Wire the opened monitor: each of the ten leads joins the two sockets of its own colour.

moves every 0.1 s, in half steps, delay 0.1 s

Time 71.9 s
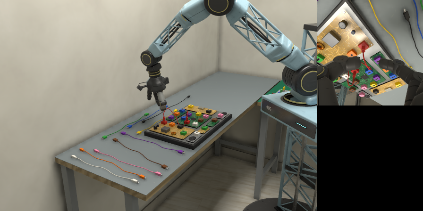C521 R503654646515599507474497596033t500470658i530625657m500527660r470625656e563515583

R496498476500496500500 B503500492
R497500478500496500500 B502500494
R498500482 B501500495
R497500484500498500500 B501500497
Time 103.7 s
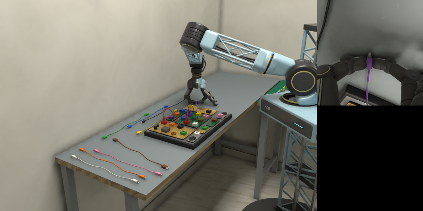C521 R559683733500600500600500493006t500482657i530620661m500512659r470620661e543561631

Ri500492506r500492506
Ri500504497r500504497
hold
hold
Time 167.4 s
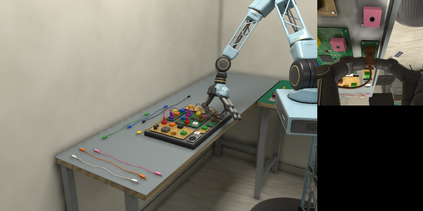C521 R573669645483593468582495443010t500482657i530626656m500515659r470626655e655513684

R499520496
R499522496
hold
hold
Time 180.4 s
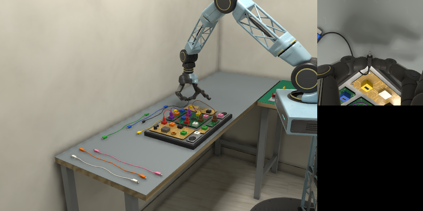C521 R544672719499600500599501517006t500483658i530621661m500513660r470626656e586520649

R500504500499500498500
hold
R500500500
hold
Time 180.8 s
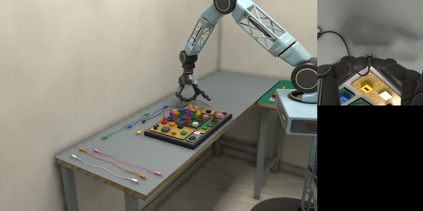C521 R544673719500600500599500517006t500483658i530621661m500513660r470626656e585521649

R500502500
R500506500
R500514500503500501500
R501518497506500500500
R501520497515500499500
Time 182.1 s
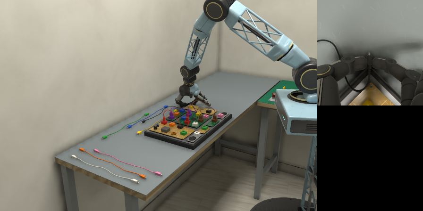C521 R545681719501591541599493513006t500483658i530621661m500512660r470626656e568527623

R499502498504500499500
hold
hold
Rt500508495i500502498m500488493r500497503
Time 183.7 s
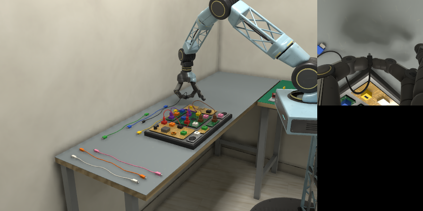C521 R543672728500600501598500518004t500485657i530598675m500512659r470604673e580526648

Ri500504498r500509494
R501498502i500518489r500509494
Ri500521487
Ri500520486r500508494
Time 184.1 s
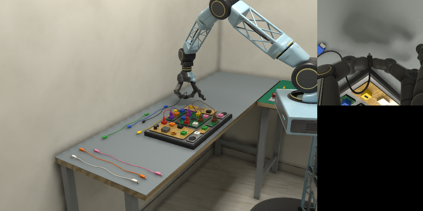C521 R543672728499600500598501517004t500485657i530606670m500512659r470608670e580526649

Ri500515489r500508494
Ri500510492r500508494
Ri500506495r500508494
Rr500508494
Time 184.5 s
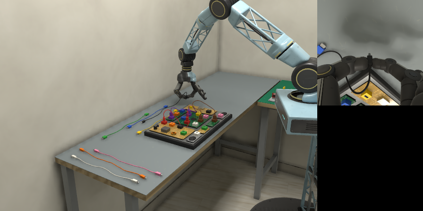C521 R543672729499600500598501517004t500485657i530625657m500512659r470614666e580526649

hold
hold
R496486495
R490466489500498500500
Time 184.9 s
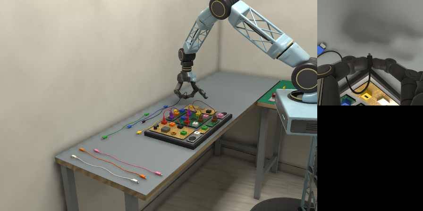C521 R543672728499600500598501517004t500485657i530625657m500512659r470619662e580526649

R478434478500494500500
R469406471499490498500
R459380461499488498500
R455368456499486498500
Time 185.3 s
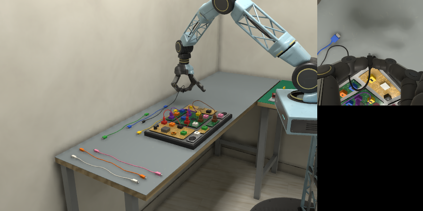C521 R536653722500600500597500524004t500485657i530625657m500512659r470619662e584517639

R450362454500486500500
R446366449499486498500
R439376439497486499500
R431388429497486499500
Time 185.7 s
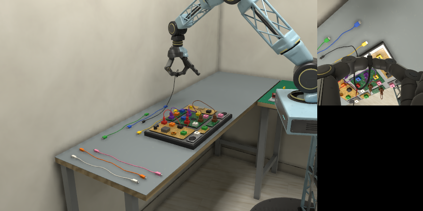C521 R525625711500600501594500533004t500485657i530625657m500512659r470619662e589506627

R423398419500486500500
R416406410500486500500
R413410407498484501500
R414414409497484499500
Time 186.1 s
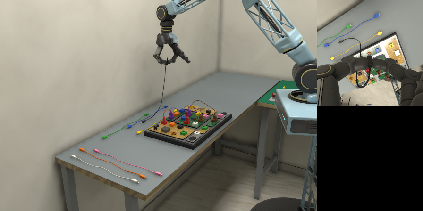C521 R510606695500600501591500542004t500485657i530625657m500512659r470619662e591503619

R413414407497486499500
R412416405500486500500
R421418413500486500500
R432420426498486501500
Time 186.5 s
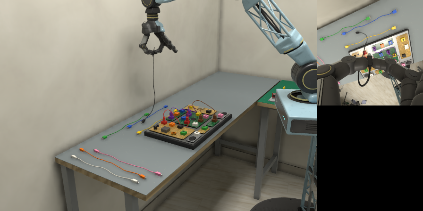C521 R491586673501600501585499552004t500485657i530625657m500512659r470619662e587503610

R451430449498488501500
R470442468498492501500
R486460484498494501500
R496476495
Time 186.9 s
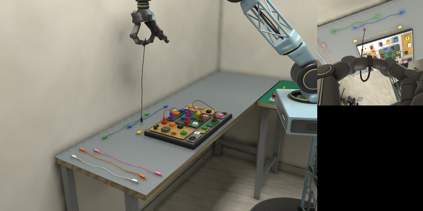C521 R483574665500600501582499558004t500485657i530625657m500512659r470619662e585505609

hold
R501498502
R500500500
hold
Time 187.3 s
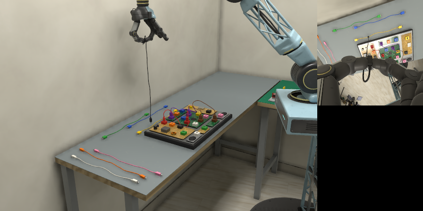C521 R483572665500600500581500558004t500485657i530625657m500512659r470619662e585505609

hold
R504496505500498500500
R508492510
R515488518500494500500
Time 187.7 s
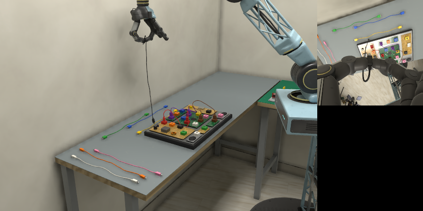C521 R483571666500600500581500559004t500485657i530625657m500512659r470619662e585505610

R524488526500492500500
R534490537500490500500
R543488546500488500500
R551488556500484500500
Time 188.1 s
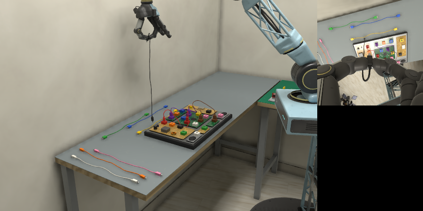C521 R489569672500600500577500564004t500485657i530625657m500512659r470619662e588503612

R561488566500482500500
R570488575500480500500
R580488585500480500500
R589490594500476500500
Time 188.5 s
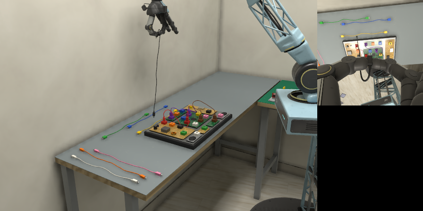C521 R502567687500600500567500574004t500485657i530625657m500512659r470619662e594499617

R596494600502474499500
R599496603502474499500
R602498605499476498500
R598504601499476498500
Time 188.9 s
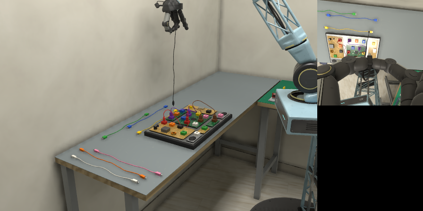C521 R525565711500600500550500587004t500485657i530625657m500512659r470619662e605495627

R593508597502478499500
R584514583502480499500
R573520570502482499500
R559526554502486499500
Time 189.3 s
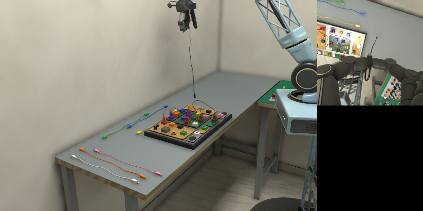C521 R541568728500600499537501593004t500485657i530625657m500512659r470619662e609495633

R550528536502488499500
R538528512502490499500
R525530493500492500500
R512534473500494500500
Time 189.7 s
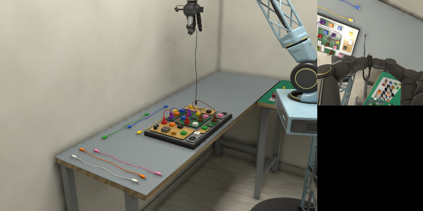C521 R551574734500600500529500596004t500485657i530625657m500512659r470619662e613494637

R501538455
R490540434
R480544418500498500500
R475546403
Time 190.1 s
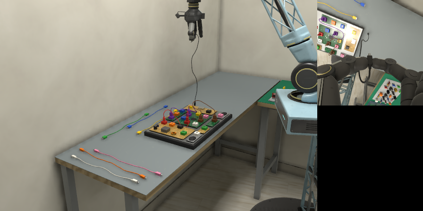C521 R550584720500600500527500596004t500485657i530625657m500512659r470619662e617490629

R472546395
R470546388
R469550386
R469556386499500498500
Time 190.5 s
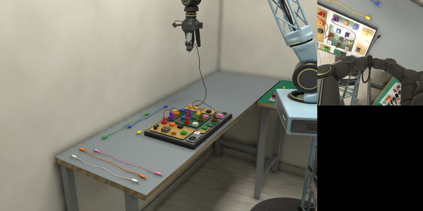C521 R545593700500600500526500596004t500485657i530625657m500512659r470619662e619486621

R469560386498500494500
R470566388497500492500
R469572390499500490500
R471576392497500486500
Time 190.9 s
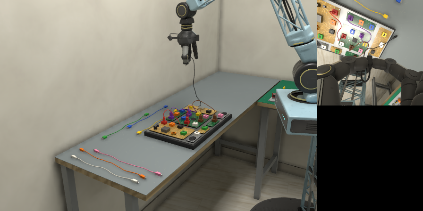C521 R539606676504600500527499596004t500485657i530625657m500512659r470619662e618485612

R469580392496500482500
R470586396495500480500
R473588403495500480500
R476590413495500480500
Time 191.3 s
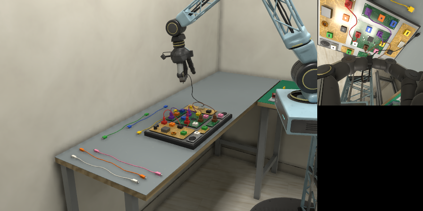C521 R533624654517598498526498596004t500485657i530625657m500512659r470619662e607490607

R480592422496500482500
R481590433496498482500
R484582442496498482500
R486574452497500484500
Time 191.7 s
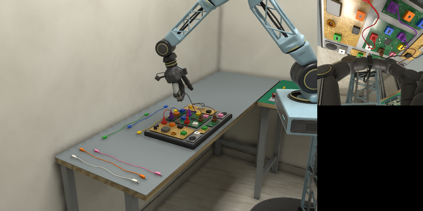C521 R529645636533594496525496597004t500485657i530625657m500512659r470619662e586503602

R490568459496500489500e447548499
R493558468497500492500e459538504
R495550480498500494500
R495542487
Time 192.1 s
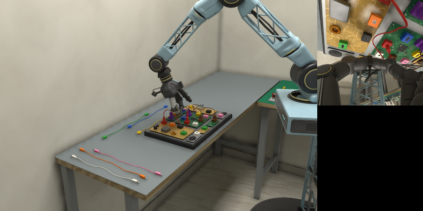C521 R528658629540592494525496597004t500485657i530625657m500512659r470619662e576512602

R497534492
R499520496
R500512500
hold
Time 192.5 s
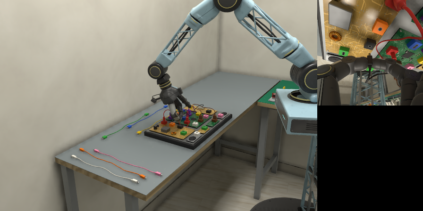C521 R527663628540591494525496597004t500485657i530625657m500512659r470619662e574515602

hold
hold
hold
R501506497
R501510496
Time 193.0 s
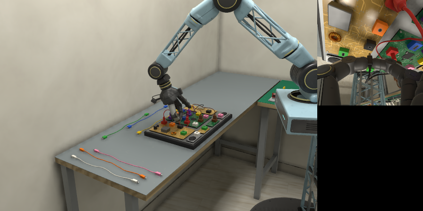C521 R527663628540592494525496597004t500485657i530625657m500512659r470619662e573515602

R500516494
R500520494501500502500
R501520496
R501516497
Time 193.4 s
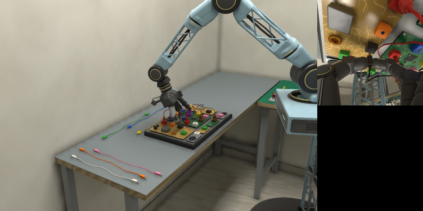C521 R528667627539592494525496597004t500485657i530625657m500512659r470619662e572517602

R501512497
R502508499
hold
hold
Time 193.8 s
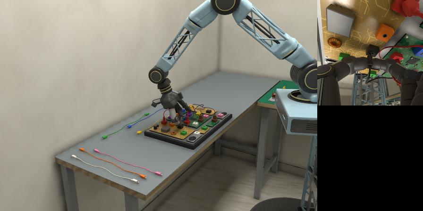C521 R528668627539592494525496597004t500485657i530625657m500512659r470619662e571517602

R500502500
R499498503
R500498506
R501498510
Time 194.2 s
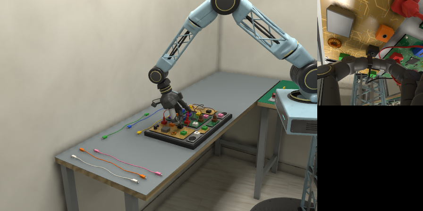C521 R527668627539592494525496597004t500485657i530625657m500512659r470619662e571517602

R503502508
R501506504
R502514499
R502520499
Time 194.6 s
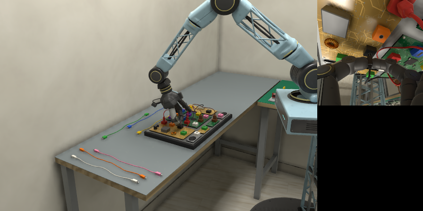C521 R528669628539592494525496597004t500485657i530625657m500512659r470619662e571518602

R504522499
R504524499
hold
hold
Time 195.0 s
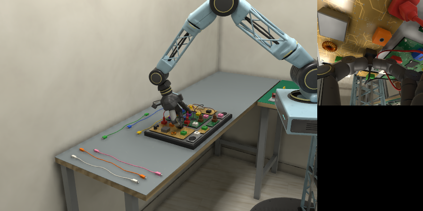C521 R528671628539592494525496597004t500485657i530625657m500513659r470619662e570519603

R504510499t500516490i500501499m500473482r500506495
R504504499t500506497m500489495r500502498
Rt500499500i500501500m500499500r500499501
R502504499m500500501r500498502
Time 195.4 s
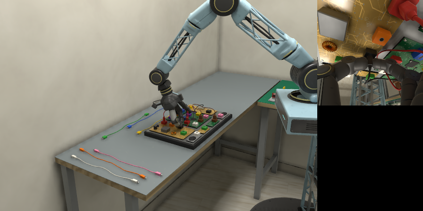C521 R528671628538592494525496597005t500484657i530625657m500512659r470620661e570519602

R500502500t500499500m500501500
R498496501t500499500
R494486502t500497500m500502499
R489474504501500504500t500493501m500507500r500503497
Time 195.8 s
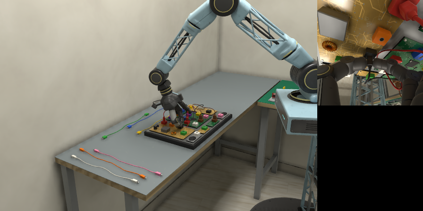C521 R528670628539592494525496597009t500482657i530626656m500515659r470618663e571518602

R482458504503500509500t500488501i500499501m500512500r500505496
R480446505503500516500m500511501
R481440507503500520500t500493500
R483442506503502520500t500497500r500505496
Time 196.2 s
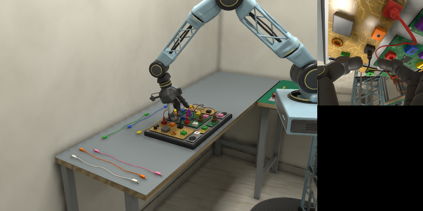C521 R524661629531595496525496597030t500472658i530625657m500525660r470620661e575513601

R487456505504502518500r500504496
R492472503502500512500
R496488501
R498496501
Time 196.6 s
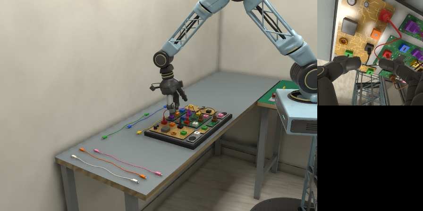C521 R521653630520598497526497597033t500470658i530625657m500527660r470624658e584505601

hold
hold
hold
hold
R500486500t500504500m500497500
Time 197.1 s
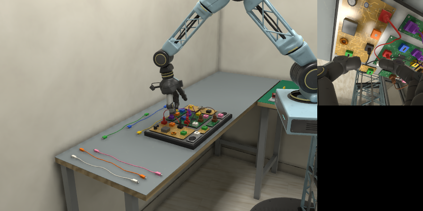C521 R521653630520598497526498597033t500470658i530625657m500527660r470624657e584504601

R501468502t500503499m500497499
R501440504501502502500t500510496i500497502m500485493r500495504
R505422509500504500500t500502500i500500499m500498500r500501500
R514418529500512500500t500503499i500500499m500494498r500499501
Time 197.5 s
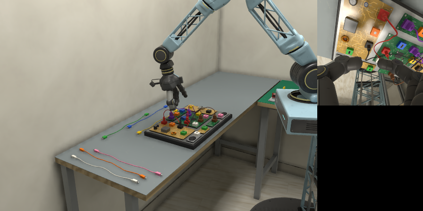C521 R521644630520598497527498596020t500476656i530623659m500519657r470622659e591499600

R523430554499524498500t500510496i500495504m500485494r500495504
R535456583499538498500t500499501i500502499m500503502r500501499
R547478605501546497500t500498502i500502499
R553496617501552497500
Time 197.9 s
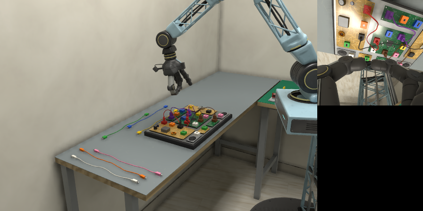C521 R525632641519598494542497591007t500481655i530621660m500511655r470620660e596496603

R554502621499554498500
R552512622499554498500
R552522622501552497500
R551534618501552497500
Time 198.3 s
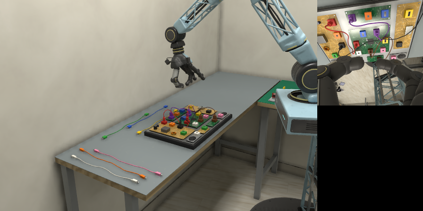C521 R538632669516598486577496564022t500476658i530624657m500522660r470624657e595498616

R552544613501552497500
R549552612500550500500
R548560608500548500500e482544576
R545572601502544499500e480550577
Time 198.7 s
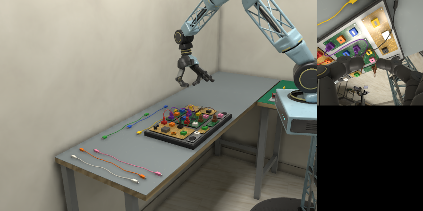C521 R547641690512597481594495535022t500476658i530624657m500522660r470624657e591504627

R539584588502540499500
R531596572502532499500
R527604560500526500500
R519596544500520500500
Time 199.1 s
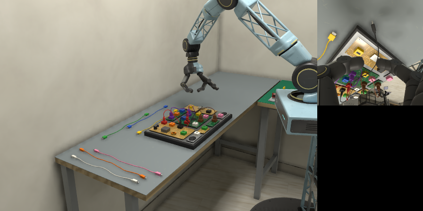C521 R555658710507597478600494506022t500476658i530624657m500522660r470624657e586517643

R512580530502514499500
R506554513503508501500
R502532506
R501512504
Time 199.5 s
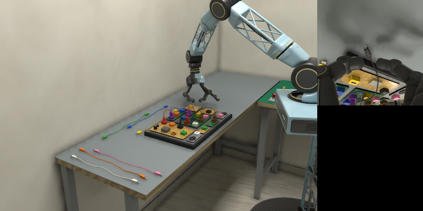C521 R558675716505597477600494494022t500476658i530624657m500522660r470624657e582528653

hold
hold
hold
R499488498502490499500t500504500m500499500
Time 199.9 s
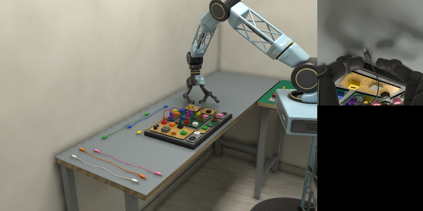C521 R558677717504597477600494494022t500476658i530624657m500522660r470624657e581529653

R497474499504480499500t500505500m500496500
R494450500508462499500
R492432503511444501500m500496500
R492418501514430504500t500504498i500498501m500492497r500498502
